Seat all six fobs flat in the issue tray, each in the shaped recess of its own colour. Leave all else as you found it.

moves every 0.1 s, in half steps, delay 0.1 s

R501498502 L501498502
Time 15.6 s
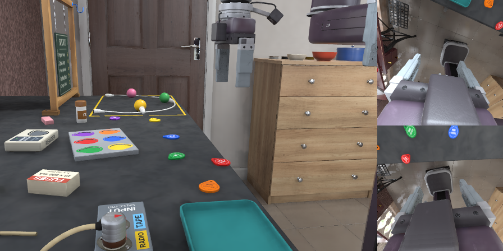C514 R527514417500600501469500595094e555396437 L566499333500600500469500595094e594382354

R500500500500502500500
R500502497501504502500
R500508486503514505500
R497518471507528510460
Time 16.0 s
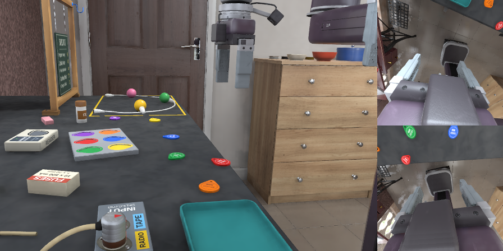C514 R527515416499600502474498597094e555397435 L565499333500600500469500595094e594382354

R492528454510542518460
R489538439512554524480
R488544430509560528500
R488548428507562531500
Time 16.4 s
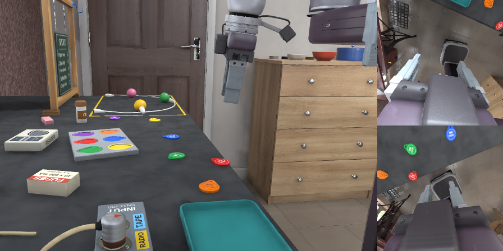C514 R523525401484598516519487597044e558408423 L565499333500600500469500595094e594382354

R488550430504564534500
R489550432502560535500
R491546438501552533500
R492538450498542528500
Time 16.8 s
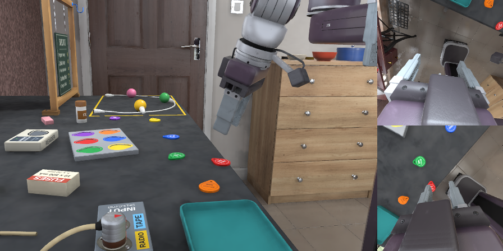C514 R521535388472592528557493582044e562428409 L566499333500600500469500595094e594382354

R493526466497528519500
R499512484498514511500
R499504496
R500500500
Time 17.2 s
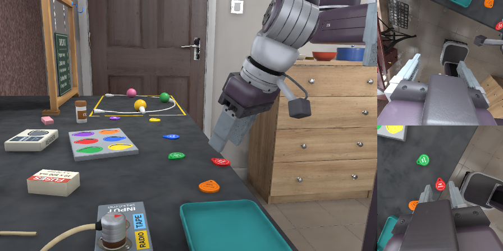C514 R520539383467589532568499573044e564437406 L566499333500600500469500595094e594382354

R501498502498500501500
R501498502
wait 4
R502498503
R502496503
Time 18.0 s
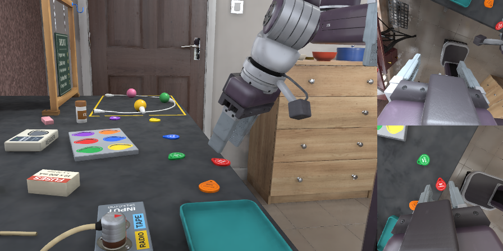C514 R520539383467589531568500573044e564436406 L565499333500600500469500595094e594382354

hold
R501498504
hold
hold
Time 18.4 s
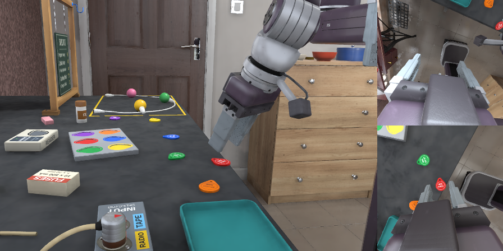C514 R520538384467589531568500573044e564436406 L565499333500600500469500595094e594382354

R497502507
R488506514500498500500
R486514515
R492522510
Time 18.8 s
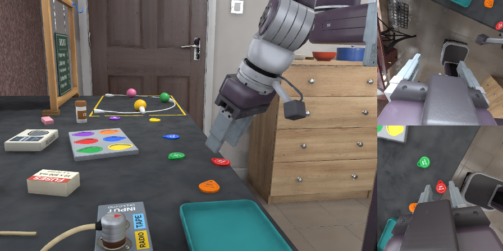C514 R517541386467589531568499574044e562437407 L565499333500600500469500595094e594382354

R498524504
R501520502
R501514502
R501510502
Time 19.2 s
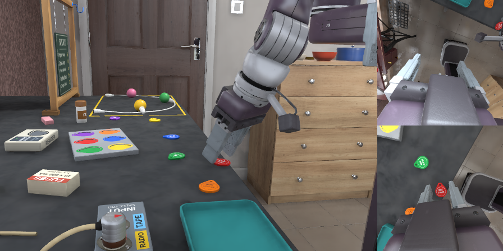C514 R517546386467589531568500574044e562442407 L566499333500600500469500595094e594382354

hold
R501500502
hold
hold
R501498502500498500480
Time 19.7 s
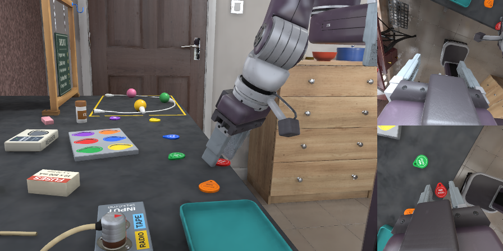C514 R517546386467589531567500574044e562443407 L566499333500600500469500595094e594382354

hold
hold
hold
hold
R498490504498500501492
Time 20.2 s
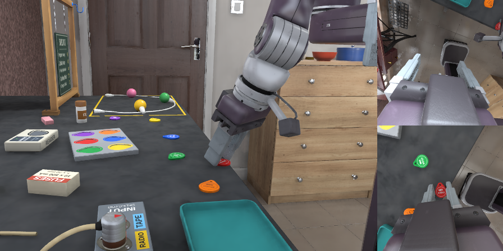C514 R517546386466589531567500574031e562443407 L565499333500600500469500595094e594382354

R493476505498496501500
R476466507498488497500
R451462514498476494500
R426464520498464494500
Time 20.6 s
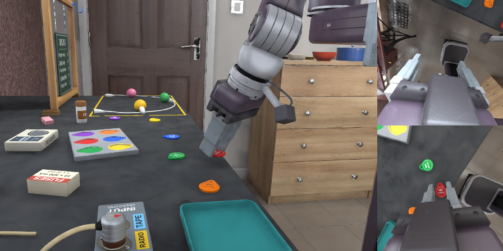C514 R509539387465591524556499583031e559436410 L566499333500600500469500595094e594382354

R402472524498454494500
R389480526497446495500
R385488527496442498500
R385494527496442501500
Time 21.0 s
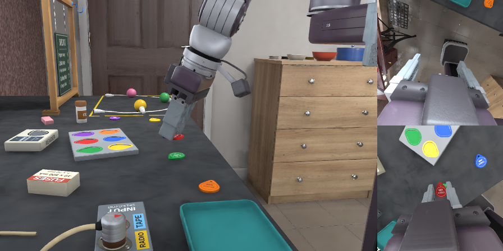C514 R488536392463592510524499597031e546433419 L565499333500600500469500595094e594382354

R385496527497440502500
R385498527497440507500
R386502526497442509500
R401504523497452509500
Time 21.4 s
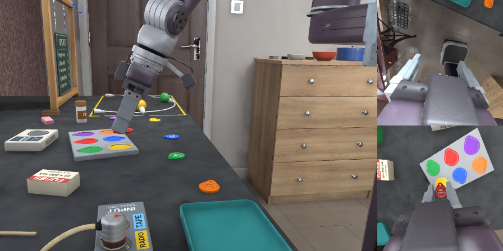C514 R464536398461592491480500598031e533439430 L565499333500600500469500595094e594382354

R419508520497460509500
R446506513497472509500
R473504507497484507500
R491500501
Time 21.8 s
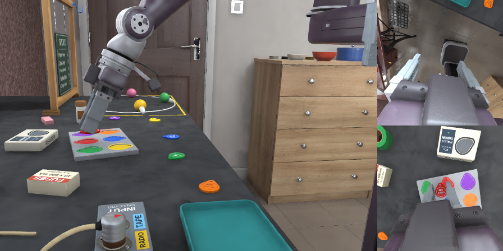C514 R450538402459589481458500591031e529450437 L565499333500600500469500595094e594382354

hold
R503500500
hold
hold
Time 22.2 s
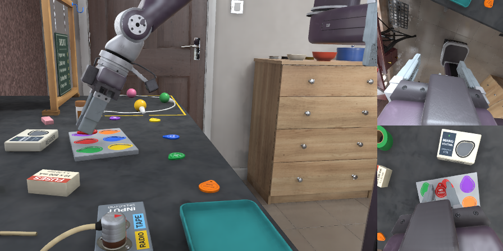C514 R450538401459589481458500591031e529451437 L565499333500600500469500595094e594382354

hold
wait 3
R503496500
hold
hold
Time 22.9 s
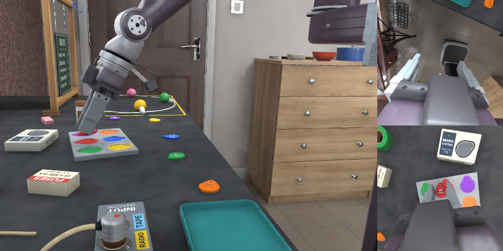C514 R450538401459589481458500591031e529451437 L565499333500600500469500595094e594382354

R501498504500498500500
R495502513500496500500
R490506521498492501500
R493510517
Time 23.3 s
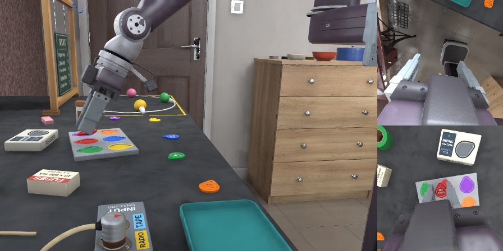C514 R449539403459589480456500590031e528452438 L565499333500600500469500595094e594382354

R497514509500498500500
R500514503
R504516502
R504510502
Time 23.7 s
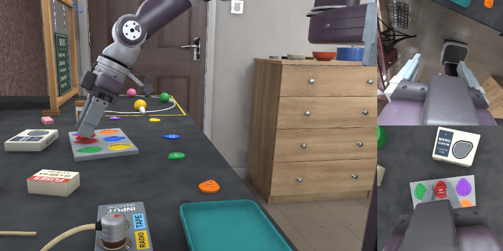C514 R448543404460589479455500589031e528458439 L565499333500600500469500595094e594382354

hold
R503500500
hold
R504500502
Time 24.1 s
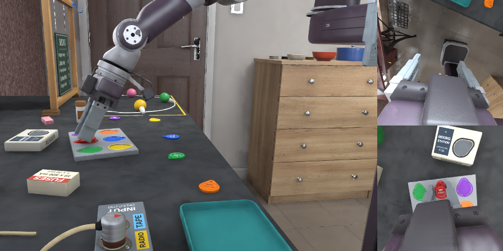C514 R448543404459589479455500589031e528459439 L566499333500600500469500595094e594382354

hold
hold
R504500502500500500510
R504500502500500500508
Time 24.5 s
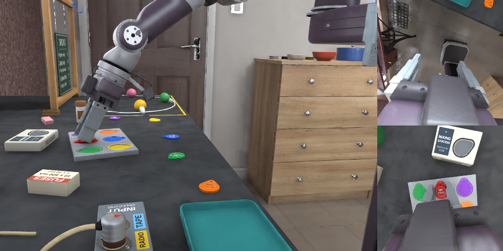C514 R448543404459589479455500589031e528458439 L565499333500600500469500595094e594382354

hold
R501496502
hold
hold
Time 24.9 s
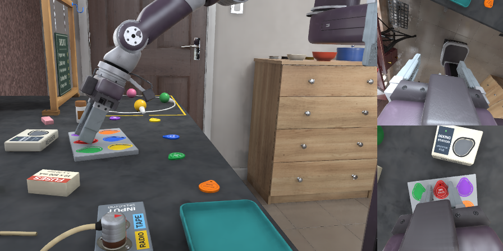C514 R448544404459589479455500589039e528459439 L565499333500600500469500595094e594382354

hold
R505490507502496499500
R509482513504490499500
R520478532509478499500
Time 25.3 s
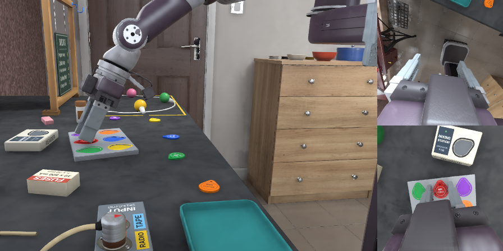C514 R449542405460589479451499587039e528455440 L565499333500600500469500595094e594382354

R532478553514462495505
R544480577519444492500
R554486594523430491500
R559492602520422491500
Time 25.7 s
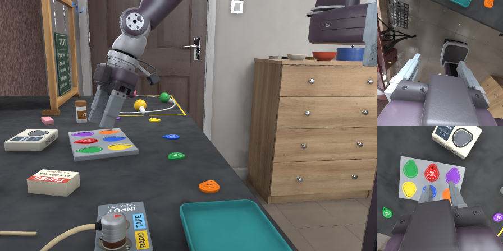C514 R458538420473594478422492561044e525440448 L565499333500600500469500595094e594382354

R561496604518420490500
R561500604515418490500
R561502604510418490500
R559504602505420489500
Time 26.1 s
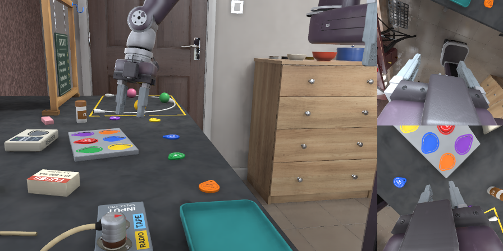C514 R472538445496597477400495497044e524434461 L565499333500600500469500595094e594382354

R557504599502422489500
R548502583500434493500
R539500566498448494500
R526500540498468494500
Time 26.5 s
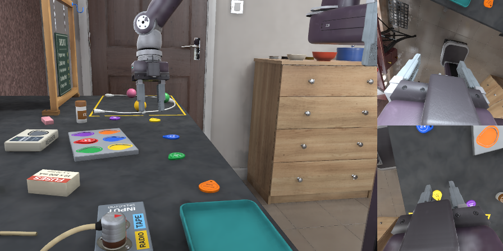C514 R481539460510597477410499456044e524433472 L565499333500600500469500595094e594382354

R514502520499484496500
R507500507
hold
hold
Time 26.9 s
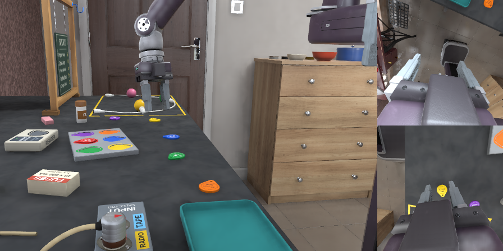C514 R483539463513597478413501450044e524434473 L565499333500600500469500595094e594382354

hold
R501498502
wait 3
R499504506500504500500
R497510509500506500500
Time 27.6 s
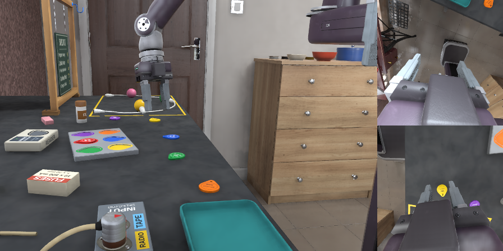C514 R483540463513597478413501451044e524435474 L565499333500600500469500595094e594382354

R496518508
R500524503500502503500
R501524502
R503520500
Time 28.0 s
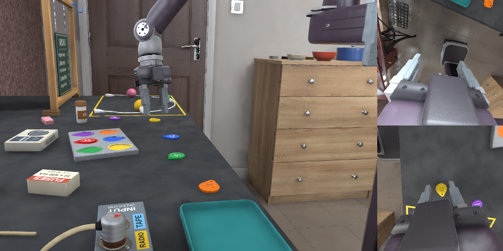C514 R482544464512597477412500453044e524439474 L565499333500600500469500595094e594382354

R500512500500500500500
R502506499
R503502500
hold
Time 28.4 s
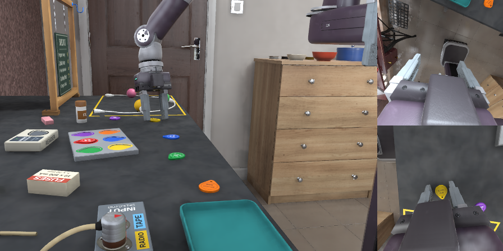C514 R482547464512597477412500453044e523442474 L565499333500600500469500595094e594382354

hold
hold
R500498500500500500480
hold
R503498500
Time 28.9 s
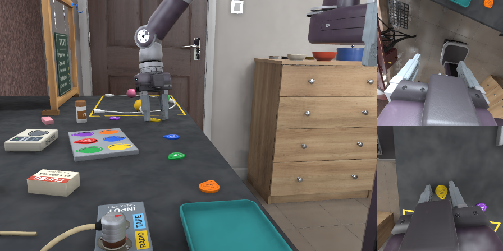C514 R482547464512597477412500453031e523442474 L565499333500600500469500595094e594382354

hold
R502492496500502500500
R500482493500506500492
R496474476503516500500
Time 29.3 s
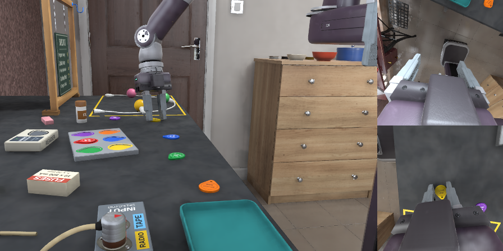C514 R482545464512597477411500455031e523440474 L565499333500600500469500595094e594382354

R491470452507532500500
R487472426509550499500
R483476402507564500500
R478484388506574501500
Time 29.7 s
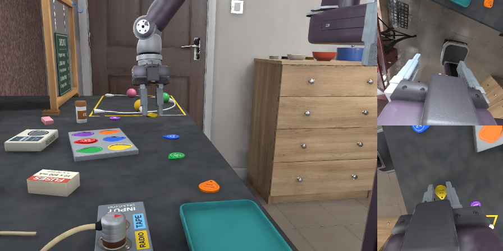C514 R479541452506598480402502482031e524434464 L565499333500600499469500595094e594382354

R476490382504582502500
R478496381502582503500
R476498382501582504500
R476500382496582505500
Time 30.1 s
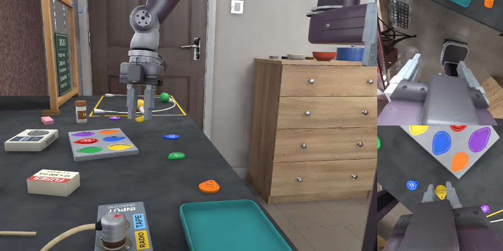C514 R473539426493599484409500541031e527436446 L565499333500600499469500595094e594382354

R478502384493580507500
R479506397493572507500
R483508417493558507500
R489508442492540506500
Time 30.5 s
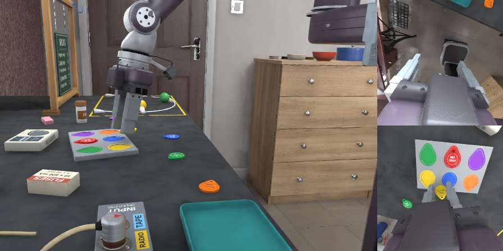C514 R468540402481597489445498584031e531446433 L565499333500600500469500595094e594382354

R494504470495522503500
R498502490497510502500
hold
hold
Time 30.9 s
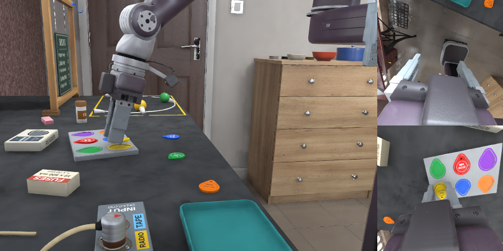C514 R466542396476597489459500591031e532450431 L565499333500600500469500595094e594382354

hold
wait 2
R502502503
R503508505
R503510505
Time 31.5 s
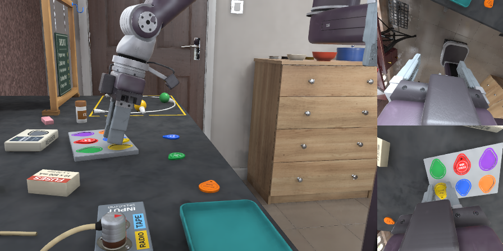C514 R466542396477597489459500591031e532451431 L565499333500600500469500595094e594382354

R504508502
hold
R501502502500500500510
R502500503500500500508
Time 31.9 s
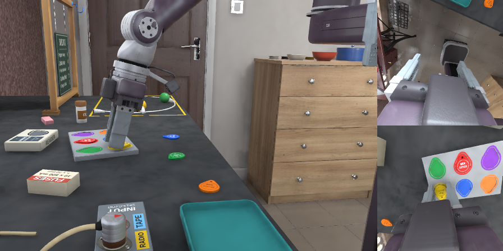C514 R466544396476597489459500591036e532452431 L565499333500600500469500595094e594382354

hold
hold
hold
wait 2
R507488500500496500500
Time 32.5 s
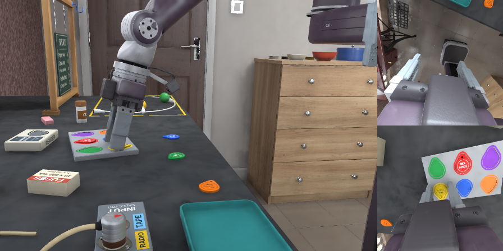C514 R466544396477597489459500591039e532452431 L565499333500600500469500595094e594382354

R518478497500490500500
R541472489498480501500
R568476482498468501505
R592482475497454502500
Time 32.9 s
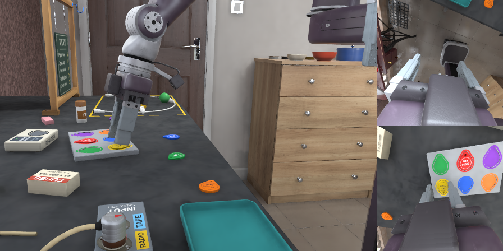C514 R475540394478596485446500584044e534440429 L565499333500600500469500595094e594382354

R604492471495448503500
R597504474496452505500
R581514480496460505500
R552514488497474502500
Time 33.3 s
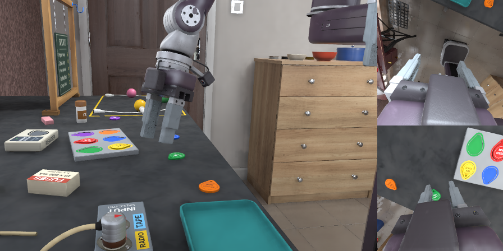C514 R493540388480595476422500563044e541430426 L566499333500600500469500595094e594382354

R525508494498486501500
R509504499
hold
hold
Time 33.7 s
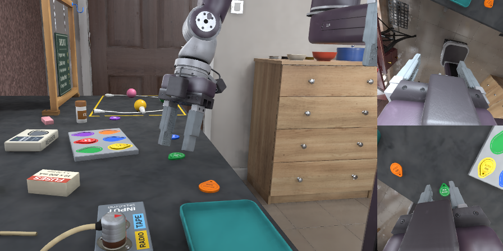C514 R498542386482595473417499555044e542431426 L565499333500600500469500595094e594382354

hold
hold
R499502513500502500500
R497506519500504500500
R496510515
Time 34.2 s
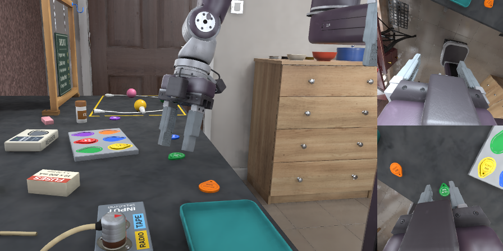C514 R498543388482595474417499556044e542431427 L566499333500600500469500595094e594382354

R499514508
R501516504
R502514503
R501508502
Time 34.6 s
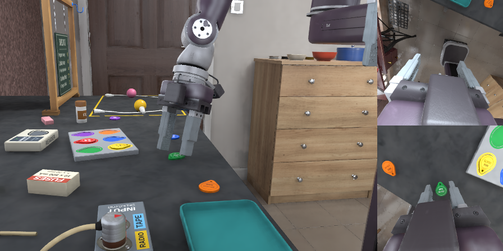C514 R497546389481595474418500557044e541435427 L565499333500600500469500595094e594382354

R501502502
R501500502
hold
hold
hold
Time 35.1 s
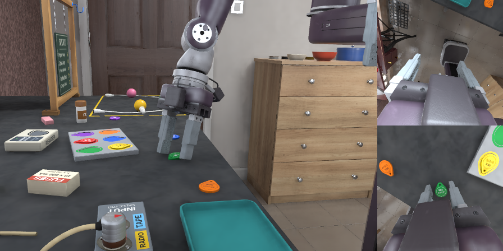C514 R497547389481595474418500557044e541435427 L566499333500600500469500595094e594382354

hold
R501500502
hold
hold
R501502502500500500480
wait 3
R498494504498502501500
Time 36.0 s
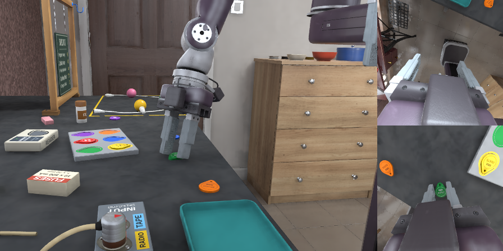C514 R497547389482595474418500557031e541435427 L566499333500600500469500595094e594382354

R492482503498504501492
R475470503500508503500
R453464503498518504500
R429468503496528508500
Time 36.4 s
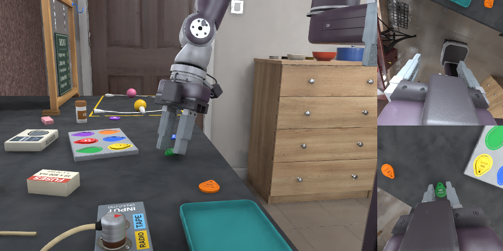C514 R491542389478594474422499563031e539432428 L566499333500600500469500595094e594382354

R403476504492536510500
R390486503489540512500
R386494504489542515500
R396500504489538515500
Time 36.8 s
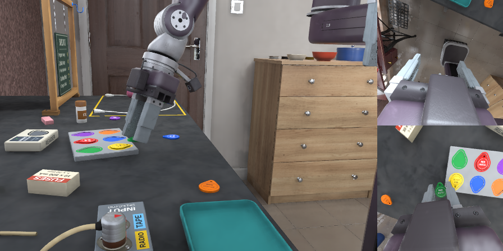C514 R472539390466591476440498580031e534439429 L565499333500600500469500595094e594382354

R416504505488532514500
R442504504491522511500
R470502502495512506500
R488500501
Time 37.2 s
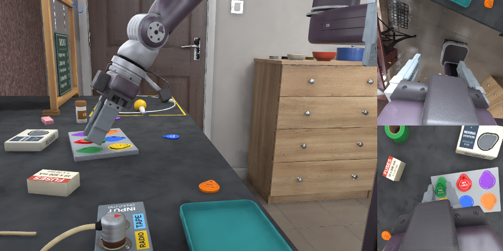C514 R455540391454586479458500591031e532451431 L565499333500600500469500595094e594382354

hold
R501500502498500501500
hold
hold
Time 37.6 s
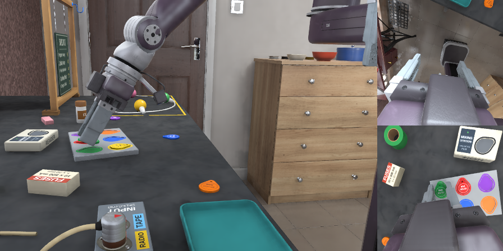C514 R454541391453586478459501591031e532452431 L566499333500600500469500595094e594382354

hold
hold
hold
R503496500
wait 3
R502502503
R502506503
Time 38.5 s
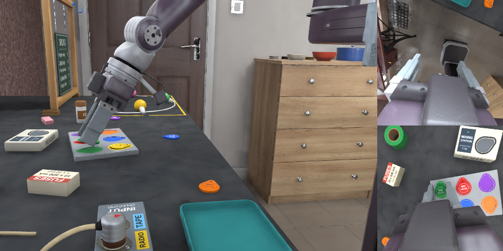C514 R454541391454586478459501591031e532452431 L565499333500600500469500595094e594382354

R504508502
R504508502
R501506502
R501502502
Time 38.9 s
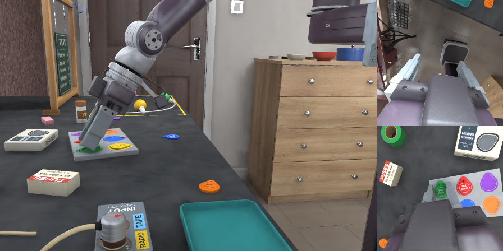C514 R455543391454586478459501591031e532454431 L565499333500600500469500595094e594382354

hold
hold
R502498503500502500510
R502498503500502500508
hold
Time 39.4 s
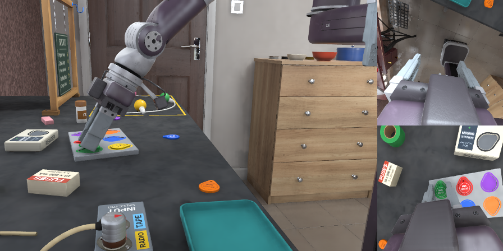C514 R455543391453586479459501591039e532455431 L565499333500600500469500595094e594382354

hold
hold
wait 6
R506490498501498502500
R514484492503494500500
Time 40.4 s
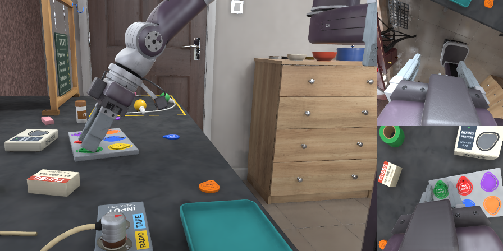C514 R455543391453586479459501591039e532454431 L565499333500600500469500595094e594382354

R533482482507486495500
R554480469510478493505
R577482453511470492500
R592486440515462490500
